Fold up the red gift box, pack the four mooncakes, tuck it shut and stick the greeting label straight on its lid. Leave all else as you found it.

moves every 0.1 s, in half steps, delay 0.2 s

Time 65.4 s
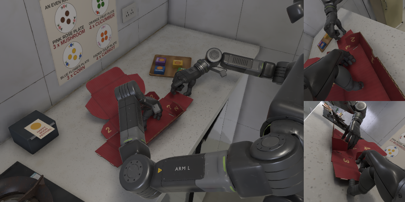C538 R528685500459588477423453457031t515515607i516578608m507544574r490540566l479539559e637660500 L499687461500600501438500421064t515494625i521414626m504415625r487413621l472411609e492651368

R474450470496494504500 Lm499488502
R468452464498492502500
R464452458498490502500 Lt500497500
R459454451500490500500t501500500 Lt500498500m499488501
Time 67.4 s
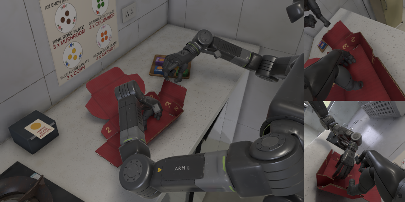C538 R519655487460584463439445443031t515515607i516578608m506544574r490540566l479539559e622653506 L499687461499600501438501421063t515492625i521416625m504412625r487413621l472411609e493650368

Lm500498502
hold
Rt500500501i500501502m500500501 Lt500502499
Rt501496508i500507510m499501512 Lm500498501
Rt502487515i502517516m498509532
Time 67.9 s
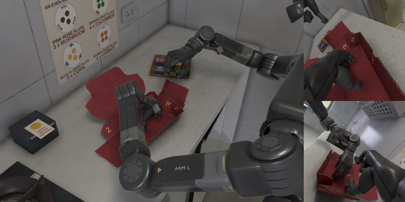C538 R520654487460584463439445443031t516515607i516578608m507544574r490540566l479539559e622653506 L499687461499600501438501422064t515492624i521414625m504412625r487413621l472411609e493651368

Rt499478514i506524512m499538546 L497528490t500502500m500499501
Rt498479507i507517505m501559536 Lt500502501m500499502
Rt499487502i506507501m502544518
Rt499495500i503501501m501525502 Lm500500502
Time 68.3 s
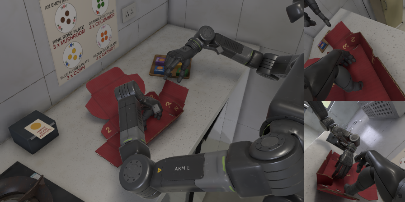C538 R520654487460584463439445443082t516494624i521604624m505578623r490540566l479539559e621653506 L499687461500600501438501422065t515493624i521414625m504412625r487413621l472411609e493651368

Rt499498499i501501500m500511499
hold
R496498498506498494500t500507501i500495501m500493500 L491508483m500500502
R496496496515496483500t500513502i500489501m500488500 L483470475
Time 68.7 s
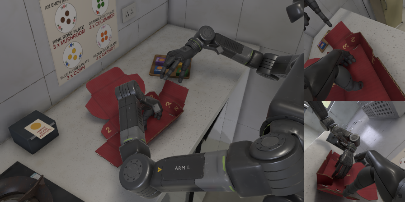C538 R520654487460584463439445443096t515488623i524605624m506605625r490540566l479539559e621653506 L499687461499600501438500422064t515493624i521414625m504412625r487413621l472411609e493650369

R496492494523496477500t500514501i500488500m500488500 L478432465496498500500t501500500m500503501
R498490492527496476500i500490500m500489500 L478404461502494500500t500499500e470458468
R502492492527496476500i500496500m500495500 L483418451506486498500m500501499
R502492492526496473500t500501498i500495500m500495500 L487446441510476497500t500499500m500501499
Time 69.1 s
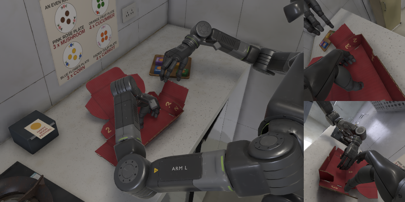C538 R519654487473593474434463434074t515502626i524592625m506591625r490540566l479539559e616647509 L495676455499600500440499420065t515494624i521414625m504413627r487413621l472411609e489646364

R497494490526496473500t500501498 L492474437512470495500
R493496486526496473500t500501500i500497500m500496500 L494492438514468495500
R483504475523496477500t500511500i500493500m500493499r500500498l500500498 L494500440514468497500
R468512458519496483500t500503500i500499500m500499500r500500499l500499500 L496502440514466497500
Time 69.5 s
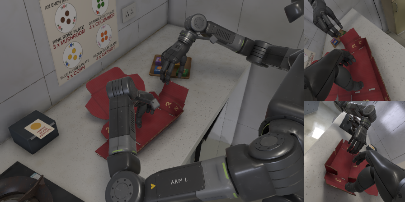C538 R520653486492599492432489428066t515505624i523587625m506586625r490540566l479539559e608639511 L493669444501600508456508410064t515493624i521414625m504414626r487413621l472411609e487647346

R455526443513498489500t500500499i500501500m500503500r500500501l500500501 L498502440512468495500
R448540435t500496500r500500501 L498504440512468495500
R453562441t500498500 L496504440514468495500
R468582458e481534477 L496502440514468495500
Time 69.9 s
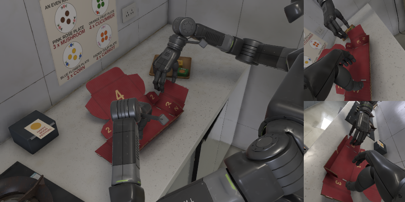C538 R511659476502600501432502426063t515508624i524586625m506586625r490540566l479539560e595638507 L492669432501598518479518404064t515493624i521414625m504414626r487413621l472411609e490649327

R483596477 L498502440514468497500
R493602490 L500502440514468497500
R498594494 L501502452510476497500
R500570498 L499500476504488498500
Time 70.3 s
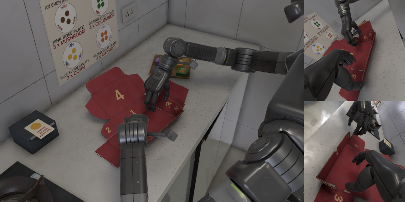C538 R506678470502600501432502426064t515507624i524586625m506587625r490540566l479539560e593646502 L491670419498596529502529404064t515493624i521414625m504414626r487413621l472411609e498647307

R502550500
R502538502
R504534502 L502500502500500500500
Ri500502500
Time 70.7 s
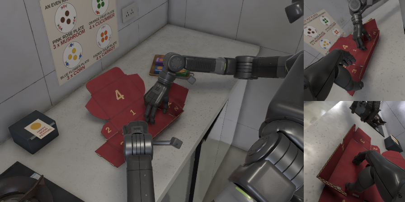C538 R505687469500600500432500426063t515507624i524584625m506585625r490540566l479539560e595651500 L491670416497595531508531405064t515493624i521414625m504414626r487413621l472411609e500645303

Ri500503500
R506534504m501502501
Ri500504501
Rt500502501
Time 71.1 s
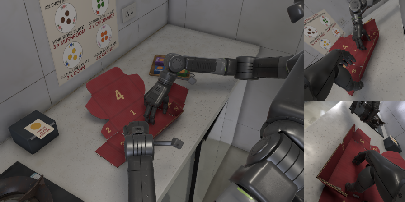C538 R505687469499600500432500426063t515506624i524584625m506585624r490540566l479539560e595651500 L491670416497595531508531405064t515493624i521414625m504414626r487413621l472411609e500645302

Ri499505501m500503502
hold
Ri499505500m500503501 L494502506
Ri499506500
Rm501504501
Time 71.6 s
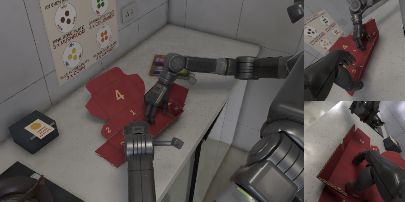C538 R505687469499600500432500426063t515507625i524584626m506585625r490540566l479539560e595651500 L491670416497595531508531405064t515493624i521414625m504414626r487413621l472411609e500646303

Rt500501500i499506500
Ri499507500
hold
Ri499507500m501504501 Li500499500m500501499
Lt500504501i499494501m500512496r500507499
Ri499508500 Lt500511500i497488500m501530482r501527490l503519501
Lt500516499i495487500m502536464r502544466l507545487
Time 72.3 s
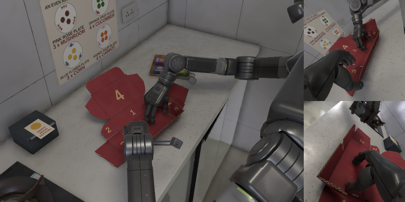C538 R506687470499600500432500426063t515508624i524585626m506586625r490540566l479539560e595651500 L491670417497595531508531405064t515493625i521413625m504415625r487413621l472411609e500646303

Lt500514498i495487498m502527461r502536451l506548462
Rm501504501 Lm501512472r502517459l502526453
Ll500505469
Ri499508499 Lm500502493l500498487
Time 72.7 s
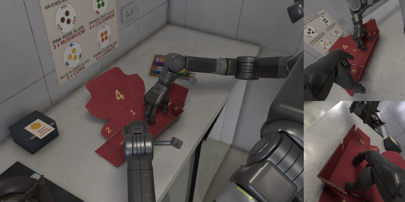C538 R506687470499600500432500426063t515508624i524585626m506586625r490540566l479539560e595651500 L491670417497595531508531405069t515509624i516397625m505453590r489458588l478456594e500646303

Lm500500496r500500498l501500495
Rt500499500i499507499 Li500501500l501500496
L495518514504492500500t500495501i500506501
Rt499501500i500501500 L494546528510478503500t500489501i500511501
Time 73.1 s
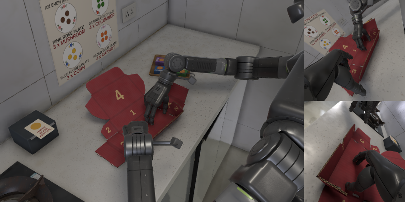C538 R505687469499600501432500426067t515507624i523592625m507585624r490540566l479539560e594651500 L490670416497595531508531405070t515512623i515396624m506457575r490460567l479461561e500646303

Ri500499500m500506502 L496566538516470503500t500487501i500509500
Ri500498501m500506503 L496570542518468503500t500489498i500506498
Ri500497501 L486552539516484503500t500490493i500507490
Rt499502500i500496501m500507503 L472520536512508503500t500488485i500511483
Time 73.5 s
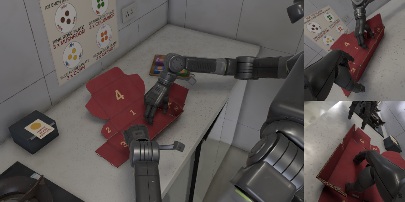C538 R505687469499600501432500427067t515506624i523592625m507585624r490540566l479539560e595651500 L490680422491592538521539410052t515500624i515409626m506456575r490460567l479461559e507659306

Ri500495500 L464494534512526503500t501488491i500508494m500500499r500499499
Ri501494500 L466482536514532503500t500489497i501510498m501500497r500500498l500499498
Ri501494500m500508502 L476482539516532501500t500500497i501501495m501500500r500499500l500500501
Rt499503501i501495501 L483482543518530501500t500495496i501504497m500500499r500500499l501500500e466478532
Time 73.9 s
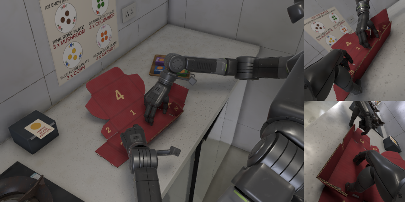C538 R505687469499600501432500427066t515506624i523590625m507585625r490540566l479539560e595651500 L485683429492588547514548413032t516485613i515420615m506456574r490460566l479461559e501655310

Ri500495501m500509503 L493486544518530501500t500488494i501508497m500500498r500500497l500500498e488512539
Ri500494501 L507486545518532499500t501482494i502515498m500500497r500500497l501500497
R506534504502498494500t499503500i500494500m499510502 L519486543518534497500t500488497i501510498m500500497r500500497
Rt500504500i500498500m500502501l500500499 L532492540516536497500t500511499i499489497m500500503r500500502l500500502
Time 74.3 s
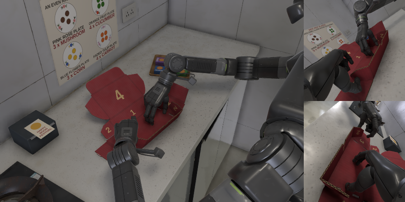C538 R505687469499600501432500427065t515506624i524589626m507585625r490540566l479539560e595651500 L483680437502582557498557418024t516481610i516427611m506456572r490460565l479461558e497653315

Rt500508500i500497500m500499500r500500498l500500498 L540496532510536499500t499518500r500500502
Rt500513500i500495500m500496500r500500497l501500497 L547504525500536500500t499519500l500500502
Rt500511500m499497500r500500497 L549510515492534504500t500511499r500500502l500500501
Rt500510500i500496500r500500497l501501497 L550518507488534505500l500500501
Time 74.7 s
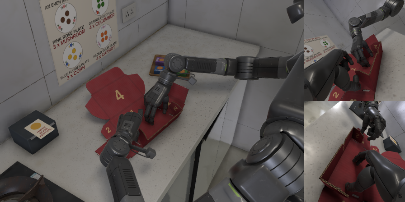C538 R505687469499600501432500426065t516506624i524588626m507584625r490540566l478539559e595651500 L489677444518576563479565427025t516481607i516425608m506456573r490460564l479461558e499661326

Rt500509500i500497500m499498500r500500497 L540516502488528505500t502503498
Rt499508500m500499500r500500497l500500498 L520510501t502501497
Rt499507500r500500497l500500498 L504502502498504500500t502500497
Rt499505500i500498501m500500501r500501498 Lt501499497
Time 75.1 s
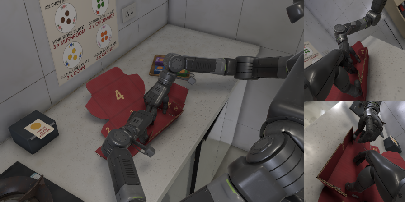C538 R505687469499600501433500426065t516506624i524589625m506584625r490540562l479540555e594651500 L499680445529580552460560430036t515490608i516422607m506456574r490460566l479461560e497661333

Rr499501500 L498500502t501499497
Rt499504500m500501501r499501502l500500502
Rt499503500i500499500 Lt501500497
Rr500500502l500500502
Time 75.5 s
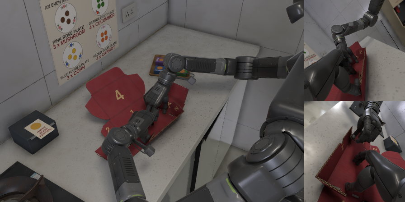C538 R505687469499600501433500426065t516506624i524589625m507584625r490541559l479540554e594651500 L500681445530581551459559430032t516486607i516422607m506456574r490460566l479461560e497661333

Lt500501497
Rr500500501
Rr500500501l501499501 L500502500
Rt499503500 Lt500503498
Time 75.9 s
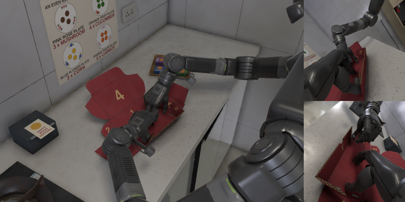C538 R505687469499600501433500426066t516506624i524589625m507584625r490541562l478540556e594651500 L500681445530581551459559430029t516484607i516422607m506456574r490460566l479461560e497661333

Rr500500502l501500501
Rt499502500l500500501 Lt500504498
hold
Rl500500501 L496494502
Rm500502501 L482464497500500506500e482476495
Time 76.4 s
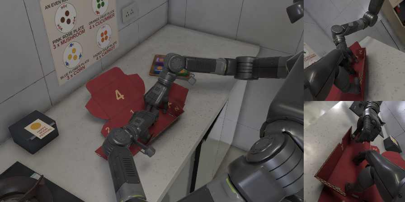C538 R505687469499600501433500426066t516506624i524589625m507584625r490541564l479539557e594651500 L500681445530581551459559430030t516484607i516422607m506456574r490460566l479461560e497661333

L462436492501502512500t501503498e470458492
Rr500499501 L433444482503504524500t501502499
L409472477504506532500t500501500
L395492476504506534500t499500500
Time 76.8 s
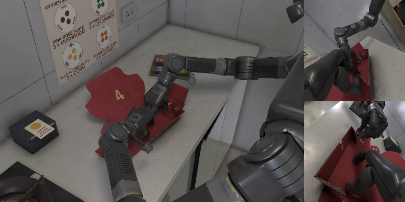C538 R505687469499600501433500426066t516506624i524589625m507584624r490541564l478540558e594651500 L495672444525582551455557431030t516485607i516422607m506456574r490460566l479461560e492655332

L395502484504506532500
L398524504503504524500
L404546526501502516500
L413564543
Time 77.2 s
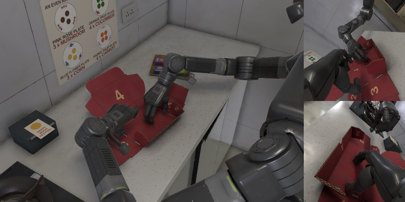C538 R505687469499600501433500426066t516506624i524589625m507584624r490540565l478539558e595651500 L474671439507584553440546435031t516485607i516422607m506456574r490460566l479461560e490651336

L425568552
L459554558
L493532558
L520502533498498500500e501498512
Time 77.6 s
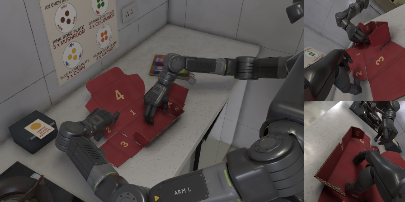C538 R505687469499600501433500426066t516506624i524589625m507584624r490540565l478539558e594651500 L457684448504584554437544436031t515485607i516422607m506456574r490460566l479461560e489650356

R508534502 L536478508500498496500
L550468499500494492500t501498499
L548468495499488490500
L546470505497480486500t501499500
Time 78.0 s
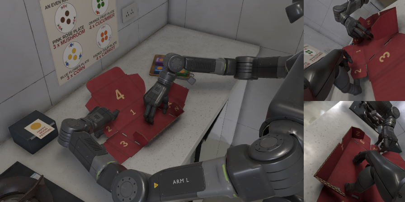C538 R505687469499600501432500426066t516505624i524588625m507584624r490540565l478539558e594651500 L461683453505584553439545435031t515485607i516422607m506456574r490460566l479461560e490651353

L541476520495476480500
L532484534495472478500t501500500
L524494539497470478500
L514500541497468476500
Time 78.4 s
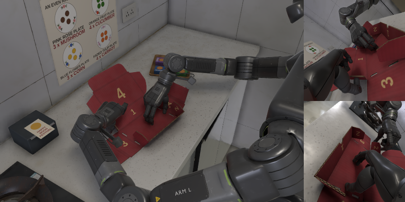C538 R505687469499600501432500426066t516506624i524588625m506584624r490540565l478539558e595651500 L470677455507585552454549426030t516484607i516422607m506456574r490460566l479461560e490653347

L506508540497468476500t501500500e502502508
L499522544499476482500e505506520
L497530544503486490500
L496524530
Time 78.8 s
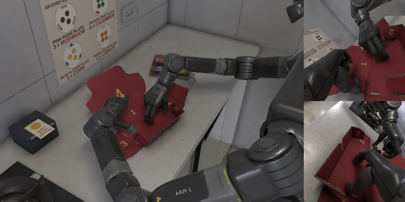C538 R505687469499600501432500426066t516506624i524589625m506584624r490540565l478539558e594651500 L473678463509585552480553417030t516484607i516422607m506456574r490460566l479461560e491654349

hold
hold
Lt499500499
hold
